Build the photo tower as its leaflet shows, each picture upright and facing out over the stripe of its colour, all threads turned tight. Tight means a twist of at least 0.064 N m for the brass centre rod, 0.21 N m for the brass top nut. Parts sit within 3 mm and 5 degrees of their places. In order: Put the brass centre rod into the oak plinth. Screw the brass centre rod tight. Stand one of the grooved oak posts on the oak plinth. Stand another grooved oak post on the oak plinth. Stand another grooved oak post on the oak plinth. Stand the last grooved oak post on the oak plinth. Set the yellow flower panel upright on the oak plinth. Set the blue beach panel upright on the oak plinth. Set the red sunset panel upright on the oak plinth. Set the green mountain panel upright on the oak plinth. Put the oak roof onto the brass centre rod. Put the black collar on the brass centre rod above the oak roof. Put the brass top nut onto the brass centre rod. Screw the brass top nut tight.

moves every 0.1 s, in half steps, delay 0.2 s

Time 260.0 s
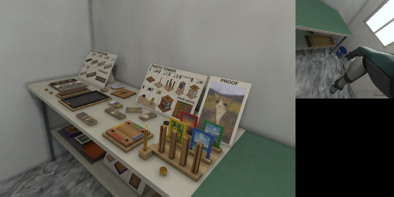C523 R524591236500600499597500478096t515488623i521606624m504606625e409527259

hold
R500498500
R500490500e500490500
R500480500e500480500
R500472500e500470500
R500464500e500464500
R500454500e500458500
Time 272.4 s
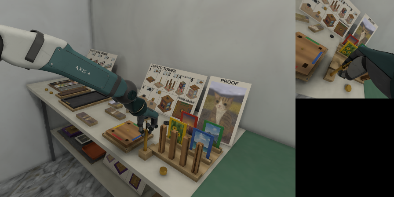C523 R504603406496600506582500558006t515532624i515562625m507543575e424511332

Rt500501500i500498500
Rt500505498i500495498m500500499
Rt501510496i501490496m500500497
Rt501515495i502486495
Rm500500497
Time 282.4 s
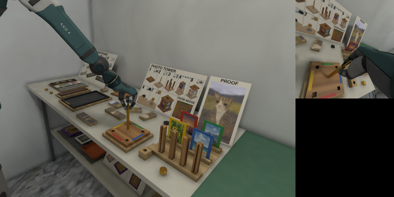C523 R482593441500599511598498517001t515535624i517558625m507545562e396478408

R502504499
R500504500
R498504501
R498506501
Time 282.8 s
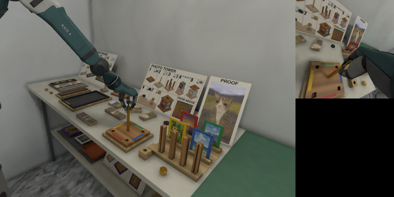C523 R483594441500599511598498517001t515535624i517558625m507545562e397479408

R498506501
R498504501
R498504501
hold
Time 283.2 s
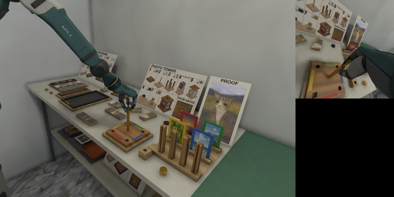C523 R482595441501599511598497517001t515535624i517558625m507545562e397479408

hold
hold
R500500500
hold
R500500500
hold
hold
Rt502514496
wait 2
Rt502510497i501490497
Rt500503499i500497499
Rt500499500i500501500
Rt500496500i500503500
Rt500496500i500503500
hold
Rt500498500i500502500m500500502
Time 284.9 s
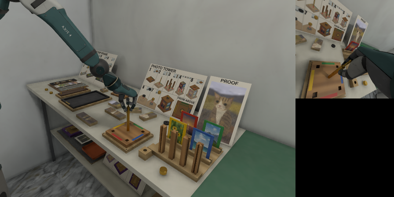C523 R482595441500599511598498517005t515533624i516560625m507545562e397479408

Ri499502500m500497504
Rt500499500i499502500m500498508
R499500503496496501500t500499500i499502500m500498506
R499500504494492502500m499501507
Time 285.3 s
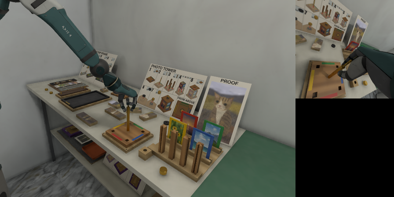C523 R482595441500599511598498518008t515530624i516564625m507542568e397479408

R499498504494492502500t500499500
R499498504496494501500
Rm500501502
hold
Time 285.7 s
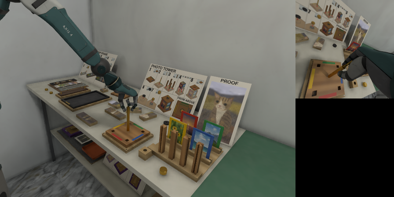C523 R482595441499600507597500522010t515529624i515565625m506543573e397479408

hold
hold
hold
R502500499
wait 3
Rt500504500i500496500
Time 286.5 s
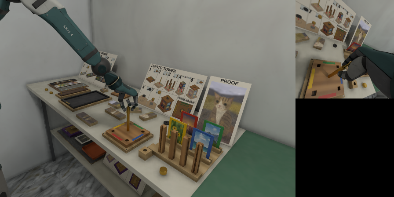C523 R483595441499600507597500523010t515529624i515565625m506544574e398479408

hold
Ri500495500
Rt500503500i500495500
Rt500499500i500495500
Rt500499500i500498500
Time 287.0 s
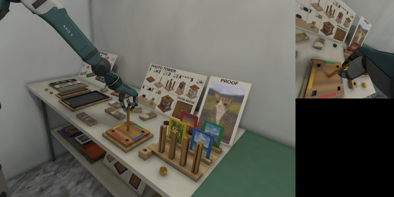C523 R482595441499600507597500523004t515533624i516560626m506544574e398479408

Rt501504499i501496498m500500499
Rt501509498i501492497m500500497
Rt501512497i502489496
Rm500500497
Ri502489496m500500497
Rm500500497
Rm500500497
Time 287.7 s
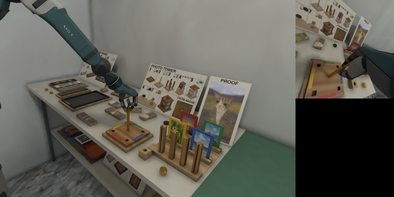C523 R483595441499600507597500523002t515534624i516558625m506544570e398480408

Rm500500497
hold
Rm500500497
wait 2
Rm500500497
hold
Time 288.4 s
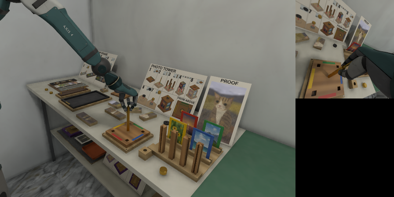C523 R483595441499600507597500523002t515534624i516558625m506544565e398480408

hold
Ri501490497m500500501
Rt500499499i500501499m500500503
Rt500495500i501505500m500500504
Rt497496500i504504500
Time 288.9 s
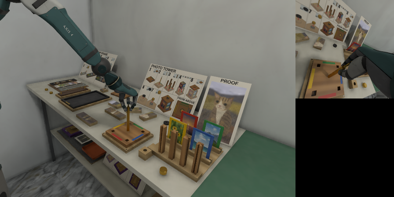C523 R483595441499600507597500523003t515534624i516558625m507544564e398479408

Rt492499500i508501500m500500503
Rt489504500i510496500
Rt490506500i509494500m500500502
Rt497507500i503493500
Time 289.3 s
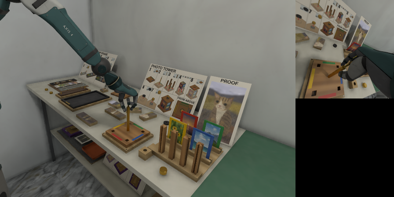C523 R482595442499600507597500523007t508531624i524561625m507544568e398479408

Rt504510499i497490498m500500501
Rt510512498i494488496m500500501
Rt511507499i495491497
Rt510506499m500500501
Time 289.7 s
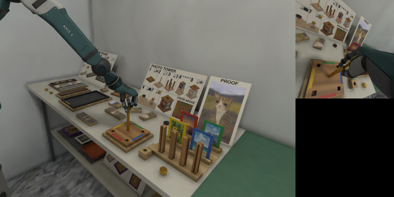C523 R483595442499600507597500523000t506539624i526553625m507544569e398479408

Ri496492497
Rt510508498i496491496
Rt510509497i495490495
Rt510510496
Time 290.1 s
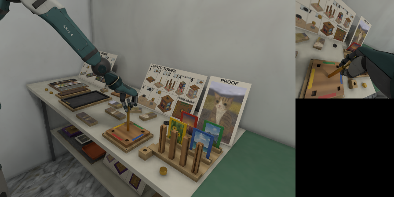C523 R483595442499600507597500523000t508537624i524555626m507544570e398479408

Rt510511496i496489495
R499500498
Rt509513496m500500501
Rt504500500i499501500
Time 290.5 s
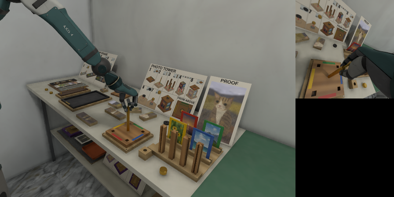C523 R483595442499600507597500523001t512534624i517557625m507544570e398479408

Rt503497500i499503500
Rt502495500i499505500
Rt500496499i501503499
Rt494499500i506501500
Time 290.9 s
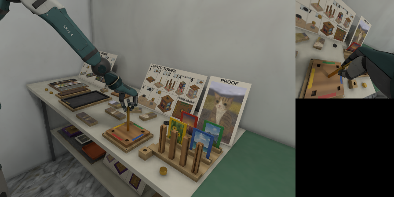C523 R482595441499600507597500523007t516531625i516561625m507544571e398479408

Rt489503500i510498500
Rt488506500i510495500
Rt493507499i506494499
Rt501509499i500491499
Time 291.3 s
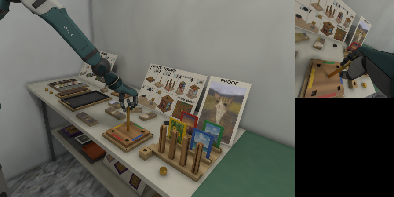C523 R482595441499600507597500523005t506532625i525560625m507544571e398479408

Rt508511498i495488497
Rt510512498i494487496
Rt510506499i495491497
Rt510506499
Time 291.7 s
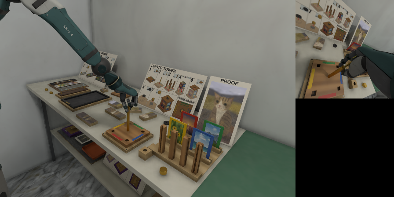C523 R483595441499600507597500523000t506539624i525553625m507544571e398479408

Ri496491496
Rt511508497i496491495
Ri496490495
Rt511510496i496489495
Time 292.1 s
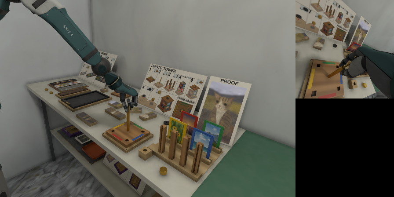C523 R483595441499600507597499523000t508537624i523555626m507544571e398479408

Rt510511496
hold
hold
Rt503498500i498502500
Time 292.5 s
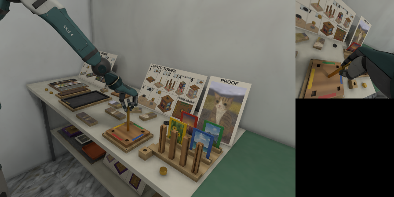C523 R483595441499600507597500523002t514534624i517557625m507544571e398479408

Rt502495500i498505500
Ri499505500
Rt496498500i503503500
Rt491501500i508499500
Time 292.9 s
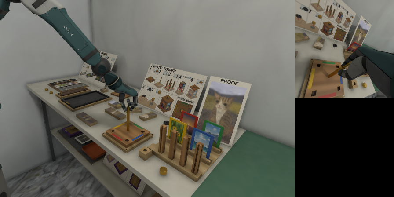C523 R482595441499600507597500523007t516530624i516561625m507544571e398479408

Rt488505500i511496500
Rt491507500i509494500
Rt498508499i503493499
Rt506510498i497490497
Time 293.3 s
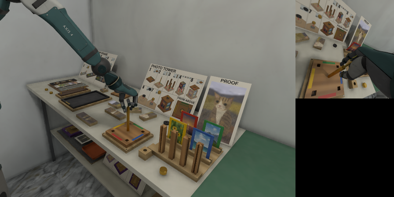C523 R482595441499600507597500523003t504533625i527558625m507544571e398479408

Rt510512498i494487496
Rt511507499i495491497
hold
Ri496492496
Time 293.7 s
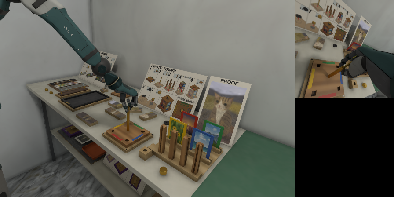C523 R483595441499600507597500523000t507539624i525554625m507544571e398479408

Rt510508498i496491496
Rt510509497i495490496
Rt511510496i496490495
Ri496489495
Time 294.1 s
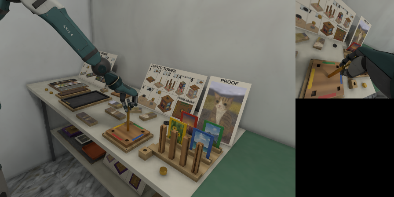C523 R483595441499600507597500523000t509536625i521556626m507544571e398479408

hold
Rt508513495
Rt503499499i499501500
Rt502496499i500504500
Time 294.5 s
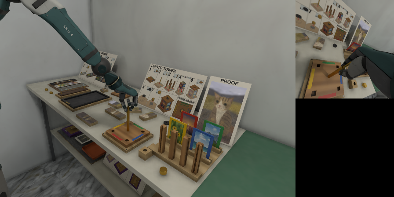C523 R483595441499600507597500523002t515534625i516557625m507544571e398479408

Rt501495500i499505500
Rt498497500i502504500
Rt493500500i507501500
Rt489504500i511497500
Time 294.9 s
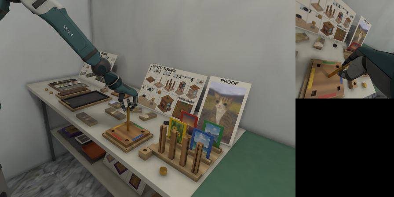C523 R482595441499600507597500523009t515530624i517562625m507544571e398479408

Rt489506500i510494500
Rt495507500i505493500
Rt502509499i498491498
Rt509512498i494488496
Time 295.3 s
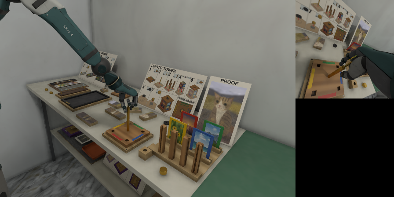C523 R482595441499600507597500523001t504535624i528557625m507544571e398479408

Rt510511498i494488496
Rt510506499i496492497
hold
Rt510507498i496491496
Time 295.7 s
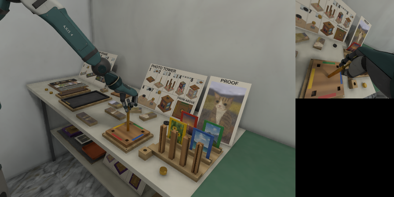C523 R483595442499600507597500523000t507539624i524554625m507544571e398479408

Rt510508497
Rt510509496i496490495
Rt510511496i497489495
Rt510512496i497489495
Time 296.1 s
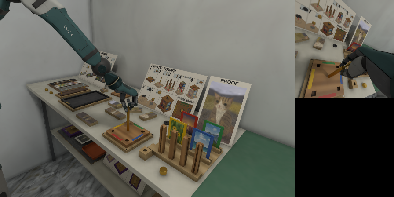C523 R483595441499600507597500523000t510536624i521556625m507544571e398479408

hold
hold
Rt502497500i499503500
Rt501495500i499505500
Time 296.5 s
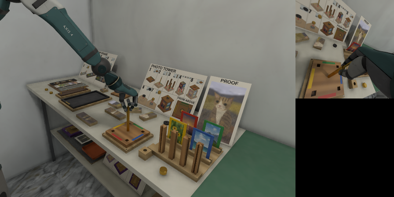C523 R483595441499600507597500523002t515534624i516557625m507544571e398479408

Rt500495500i501505500
Rt496498500i505502500
Rt490502500i509499500
Rt488505500i511495500
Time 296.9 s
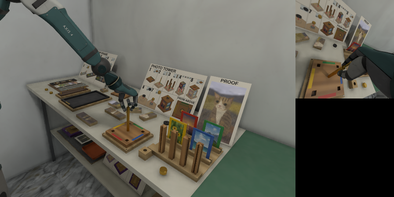C523 R482595441499600507597500523009t515530624i517562625m507544571e398479408

Rt491507500i507494500
Rt499508499i501492499
Rt507511498i495489497
Rt511512498i494487496
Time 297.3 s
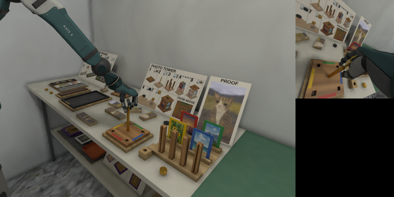C523 R483595441499600507597500523000t503536625i527556625m507544571e398479408

Rt511506499i496491497
Rt510506499i496492497
Rt510507498
Rt510508497i496491495
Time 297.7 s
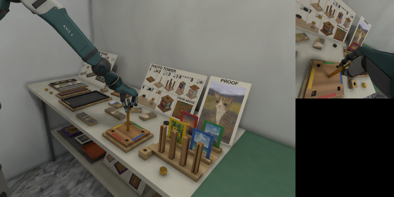C523 R483595441499600507597499523000t507538624i524554625m507544571e398479408

Ri496490495
Rt510510496
Rt510511496i497489495
hold
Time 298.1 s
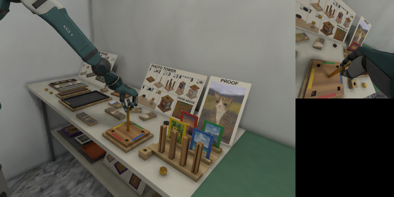C523 R483595441499600507597500523000t510535624i519556625m507544571e398479408

Ri500488496
Rt503499500i499502500
Rt502496500i499505500
Rt502495500i499505500
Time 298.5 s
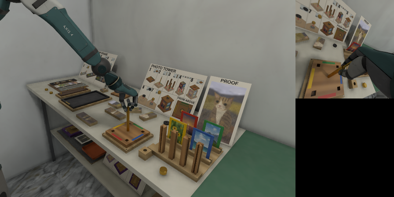C523 R483595441499600507597500523002t514534624i516558625m507544571e398479408

Rt498497500i503503500
Rt492500500i507500500
Rt488504500i511496500
Rt489506500i509494500
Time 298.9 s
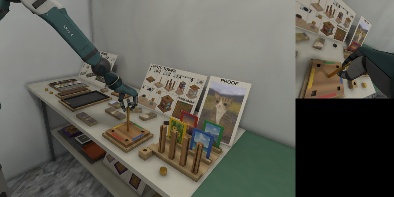C523 R482595441499600507597500523009t513530624i519562625m507544571e398479408

Rt496508499i504493499
Rt505510499i498490498
Rt510512498i494488496
Rt511507499i494491497
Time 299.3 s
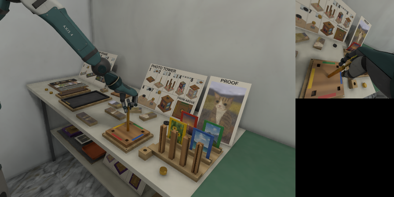C523 R483595441499600507597500523000t506539624i526553625m507544571e398479408

Rt510506499
hold
Rt510508497i497491496
Rt510509497
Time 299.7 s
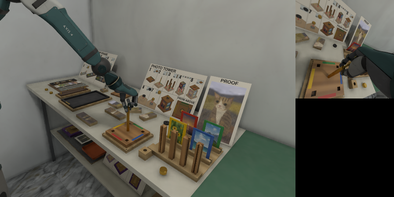C523 R483595441499600507597499523000t508537625i523555625m507544571e398479408

Rt510510496i497490495
Rt510511496i497489495
Rt509512496
hold
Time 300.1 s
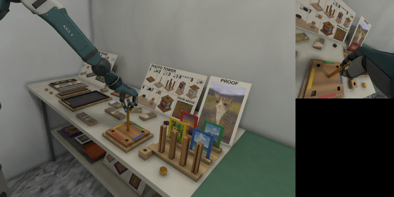C523 R483595441499600507597500523000t511535624i520556625m507544571e398479408

Rt504500500i498501500
Rt503497499i498504500
Rt503495499i498505500
Rt500496500i501504500
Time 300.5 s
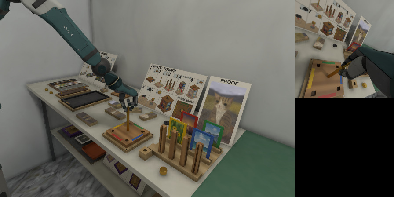C523 R482595441499600507597500523005t515532624i516559625m507544571e398479408

Rt494499500i506501500
Rt489503500i510498500
Rt488506500i510495500
Rt493507500i506494500
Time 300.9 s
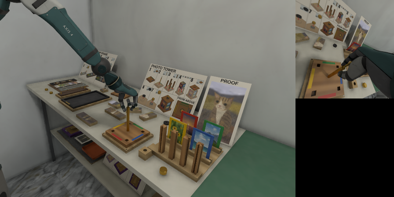C523 R482595441499600507597500523008t510530624i522561625m507544571e398479408

Rt501509500i500491499
Rt508511499i495488497
Rt511512498i494487496
Rt510506499i495491497
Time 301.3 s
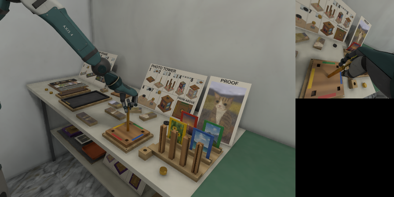C523 R483595441499600507597500523000t506539624i526554625m507544571e398479408

Rt510506498i496492496
Rt510507498
Rt510508497i496491495
Rt511509497
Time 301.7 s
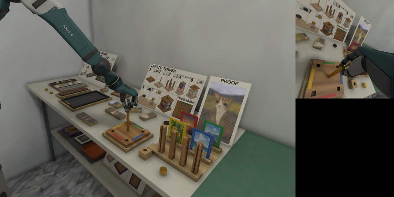C523 R483595441499600507597500523000t508538624i523555625m507544571e398479408

Rt511510496i496490495
hold
Rt509512496
Ri500488496
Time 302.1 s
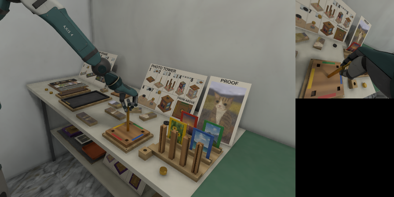C523 R483595441499600507597500523001t512535624i518557625m507544571e398480408

Rt503498500i498502501
Rt502495499i498505500
Ri500505500
Rt497498500i504503500
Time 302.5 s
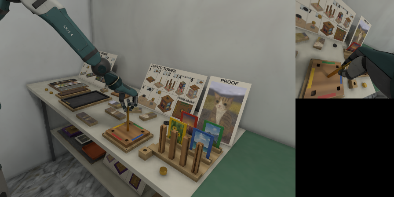C523 R483595441499600507597500523005t515532624i516559625m507544571e398479408

Rt491501500i509500500
Rt488505500i511496500
Rt490507500i508494500
Rt497508500i502493499
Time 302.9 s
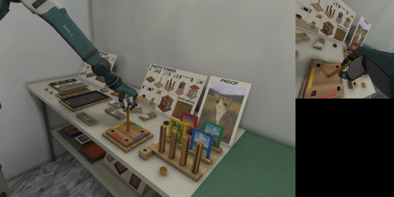C523 R483595441499600507597500523006t508531624i524560625m507544571e398479408

Rt505510499i496490497
Rt510512498i494487496
Rt511506499i495491497
hold
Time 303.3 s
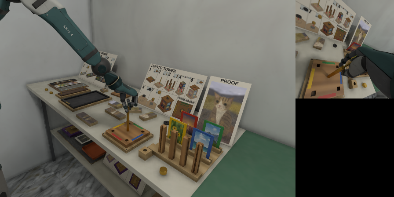C523 R483595442499600507597500523000t506540624i525554625m507544571e398479408

Rt510506498
Rt510508498i496491496
Rt510509497
Rt510510496i496490495
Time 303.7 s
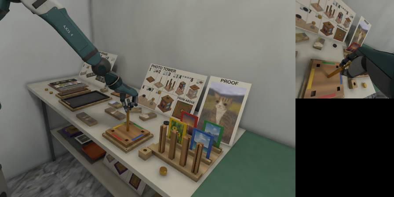C523 R483595441499600507597499523000t509537624i522555625m507544571e398479408

Rt510511496
hold
Rt509512496
Rt505498500i498502500
